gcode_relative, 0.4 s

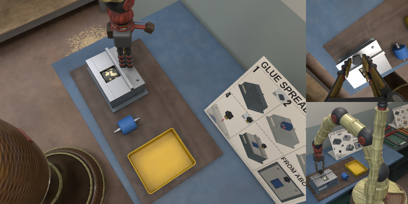R 622 -52 137, 0 0 -100, -74 -68 0, 37. Camera 328 -406 832, 31 22 -92, 66 -75 4

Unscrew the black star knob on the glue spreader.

G91 G1 X0.0 Y-1.0 Z0.1 A0.0 B0.1 C21.0 S48.9
